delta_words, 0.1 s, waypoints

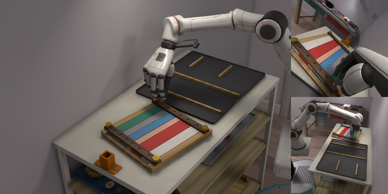R 32 1037 1576, -1 100 -3, -54 -3 -84, 8, tips 21 52 176, 34 81 178, 9 81 178, -14 57 94, -31 56 85. Base. Camera 1132, -2 55 83, 100 4 0

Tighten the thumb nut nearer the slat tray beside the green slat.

R left 6 down 2 away 8 ccw 17 close 1t500500500i500500500m500500500r500500500l500500500 B500500500
